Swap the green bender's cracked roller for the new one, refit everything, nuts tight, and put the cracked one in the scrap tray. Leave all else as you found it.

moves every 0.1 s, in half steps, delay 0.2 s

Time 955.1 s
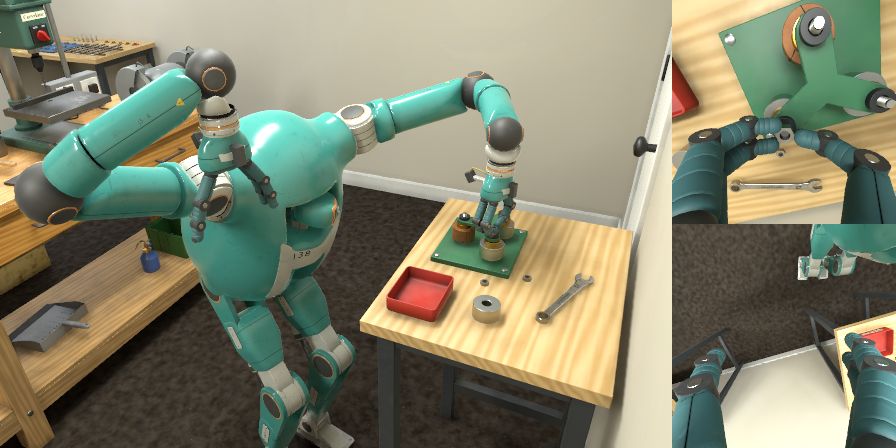C530 R451607446500600500568500573126t500425646i512574647m488574647e388585429 L580662515500600500582500557014t500519630i512489631m488487631e584603589

L500500500500610500500t500498500
L500502498498610502500i500498500
L500500498498610502500i500501500e498502500
L500500500500610500500m500500499
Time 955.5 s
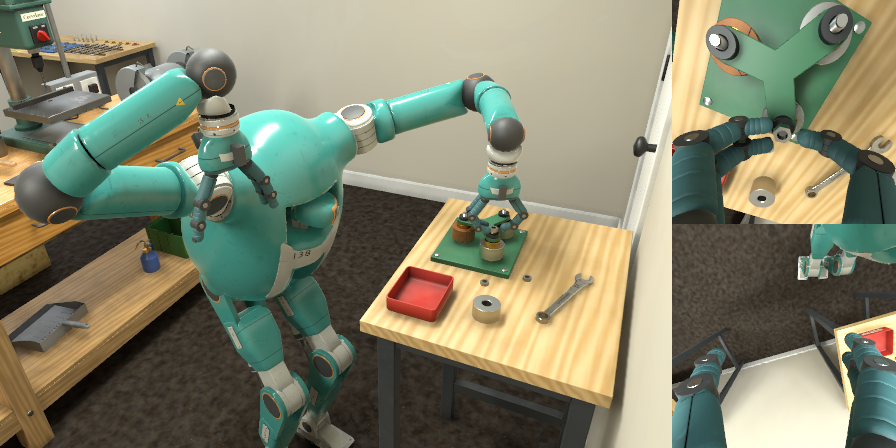C530 R451607446500600500568500573126t500425646i512574647m488574647e388584429 L580663515500600500598500479023t500521629i512480630m488482631e584604589

L500498500500612500500
L500500500500612502500
L500500498498610502500e502502500
L500500500498610502500
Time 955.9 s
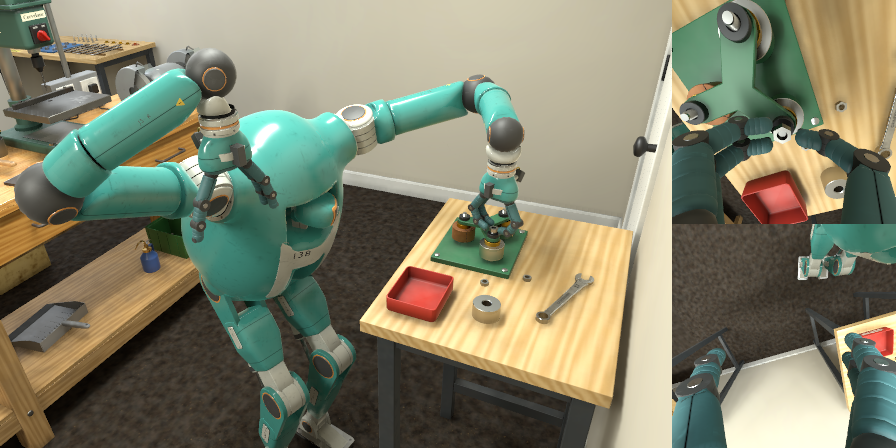C530 R451607446500600500568500573126t500425646i512574647m488574647e388585429 L580662514500600500550500413021t500520630i512481630m488482631e584605589

L498500500498610502500
L498500500500610502500
L500500500500610500500e500498500
L500500500498610500500
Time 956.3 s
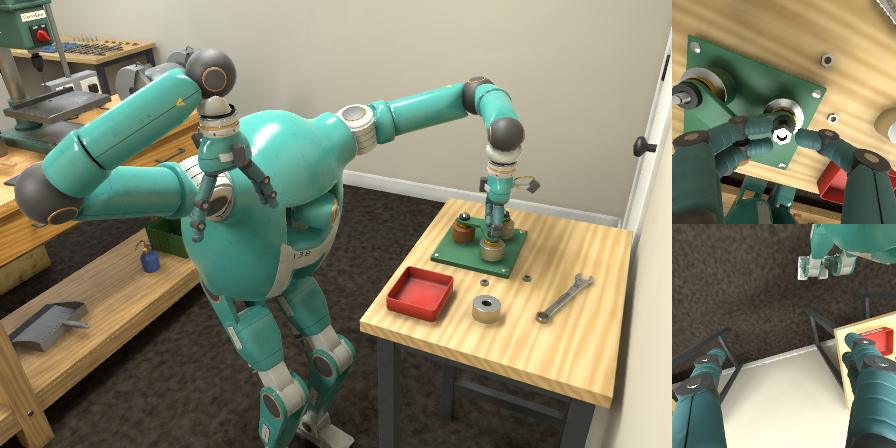C530 R451607446500600500568500573126t500425646i512574647m488574647e388585429 L580662514500600500470500404021t500520630i512481630m488482630e584607589

L500500500498610502500
L500502500500610502500
L500500500500610502500
L500500500498610502500
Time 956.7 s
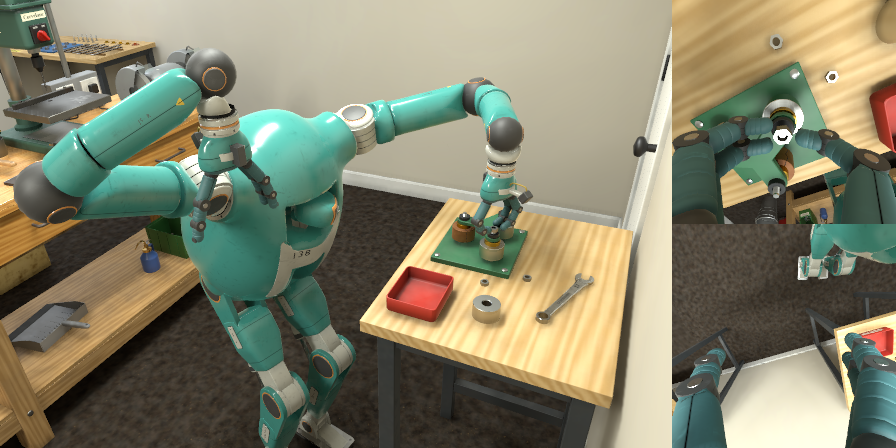C530 R451607446500600500568500573126t500425646i512574647m488574647e388584429 L580662514500600500410500457021t500520630i512481630m488482630e584607589

L500500502498610502500e500502500
L500500502500610500500
L500500500500610500500
L500500500500602502500
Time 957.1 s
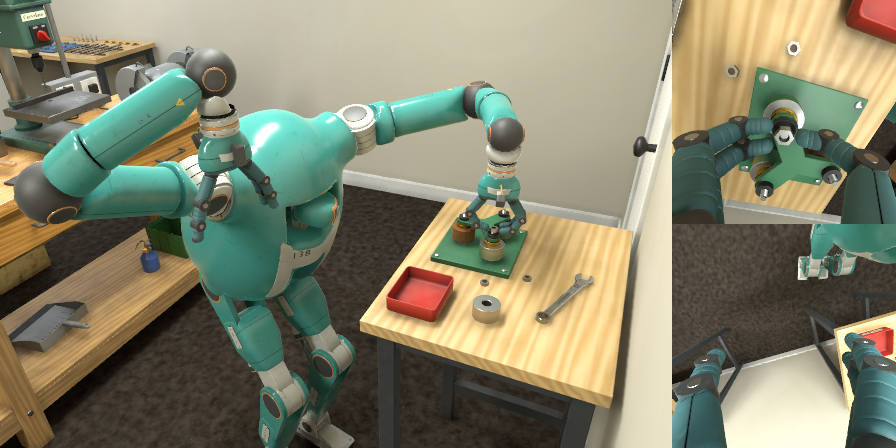C530 R451607446500600500568500573126t500425646i512574647m488574647e388584429 L580663514500600500407500537021t500520630i512481630m488482630e585609589

L500500500500564502500e500498500
L500500500500524500500
hold
L500500500
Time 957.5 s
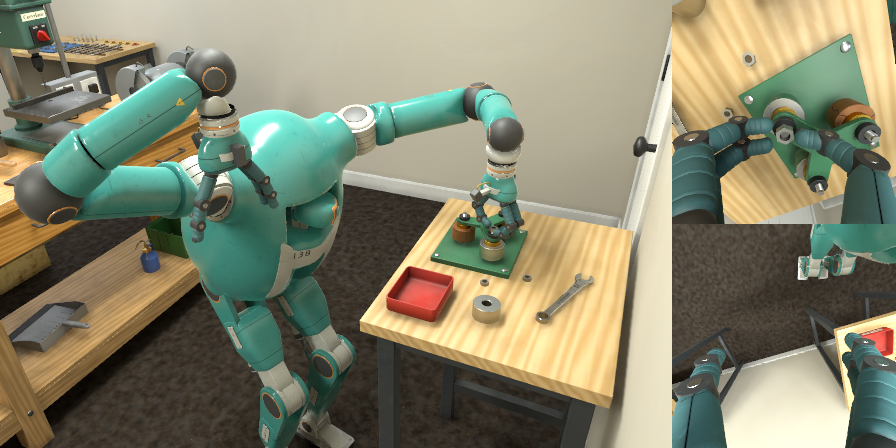C530 R451607446500600500568500573126t500425646i512574647m488574647e388584429 L580663514500600500451500587021t500520630i512481630m488482630e585609589

Lt500496499i500504500m500504500
Lt500495499i500505500m500505500
Lt500496500
Lt500502500i500505500m500505500
Li500505500m500505500
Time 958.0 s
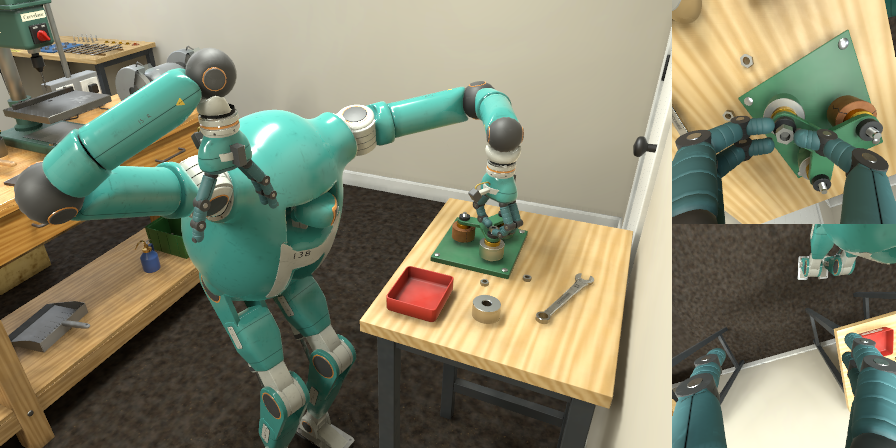C530 R451607446500600500568500573126t500425646i512574647m488574647e388584429 L580662514501600500453500588016t500517629i512484630m488484630e585609589

Lt500502500i500505500m500505500
Li500505500m500499500
Li500505500m500499500
Li500505500
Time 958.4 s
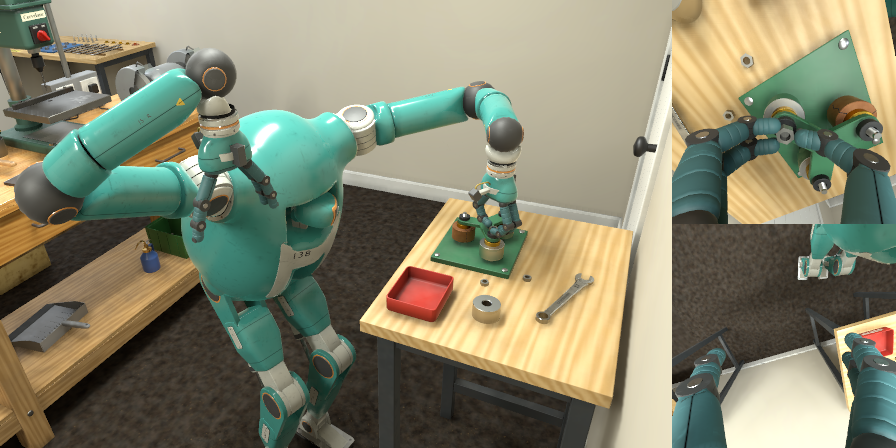C530 R451607446500600500568500573126t500425646i512574647m488574647e388584429 L580662514501600500453500588013t500519629i512489630m488489631e585609589

Lt500497499i500500499m500501499
Lt500495498i500501498m500503498
Lt500494497i500503497m500505498
L500500500498492500500t500497499i500502499m500503499
L500500500500452500500t500497499i500503499m500504499
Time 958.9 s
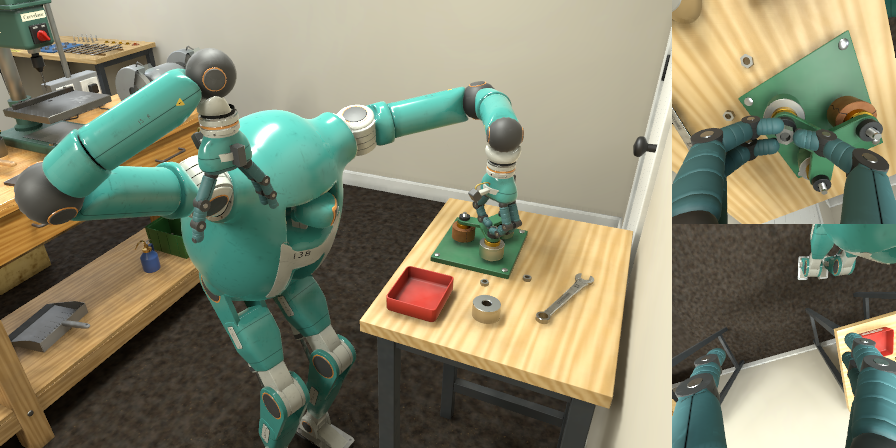C530 R451607446500600500568500573126t500425646i512574647m488574647e388585429 L580663514500600500453500588010t500517629i512492630m488488630e585609589

L500500500500410500500t500496498i500503498m500504498
L500500500502388500500m500505498
L500500500502384498500t500495498i500504498m500506497e500492498
L500500500502384498500m500507497
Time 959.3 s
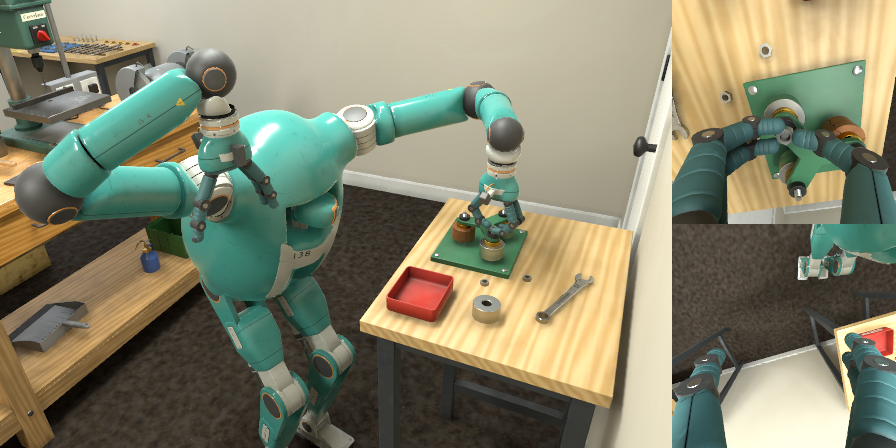C530 R451607446500600500568500573126t500425646i512574647m488574647e388584429 L580662514500600500419500559009t500516629i512492630m488488631e585609589

L498500500500384498500t500494498
L498500500500384498500t500494497i500505498m500508496
L498500498500384498500e498490502
L498500498500384498500
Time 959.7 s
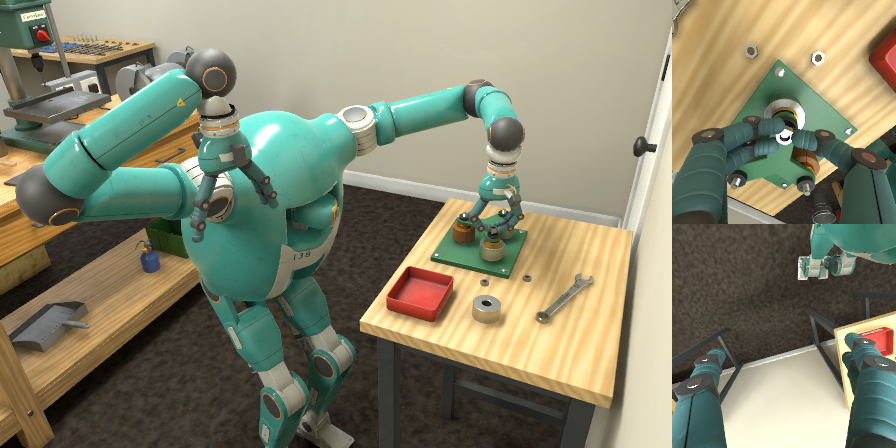C530 R451607446499600500568500573126t500425646i512574647m488574647e388585429 L580662514500600500403500476009t500516629i512492630m488488631e584608589

L498500498500384500500
L498502498500386500500
L497500496502386498500
L497500496502384498500e502492498
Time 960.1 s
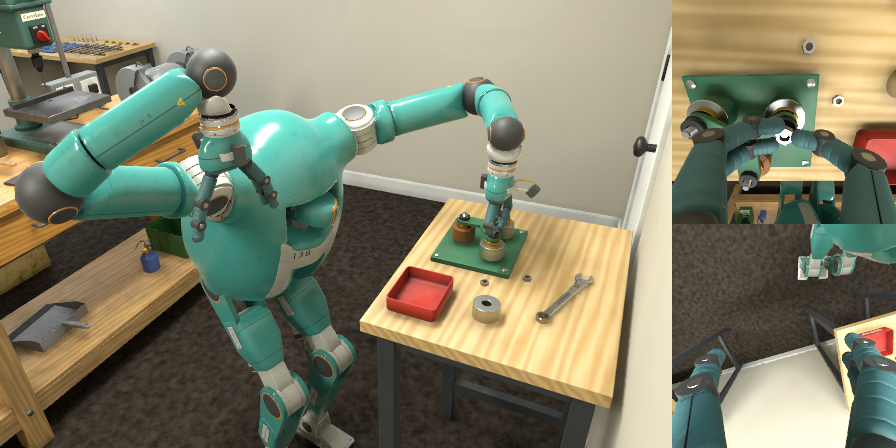C530 R451607446499600500568500573126t500425646i512574647m488574647e388584429 L580662515500600500456500410008t500516629i512493631m488488631e584606590

L497500496500384498500
L497500496500384498500
L499500494500384498500
L499502496500384498500e496492499
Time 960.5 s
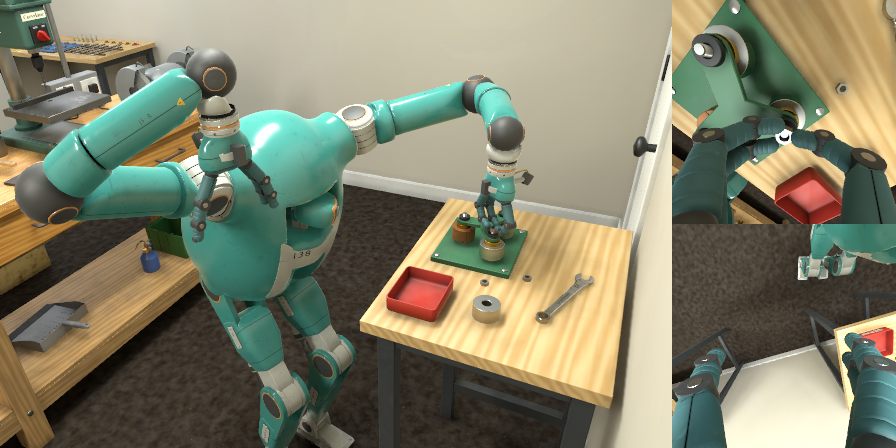C530 R451607447500600500568500573126t500425646i512574647m488574647e388585429 L580662515500600500540500408008t500515629i512493631m488488631e584605590

L499500496500384498500
L501500496500384498500t500495498m500509495
L501502496500384498500
L501500496500384498500e497492496
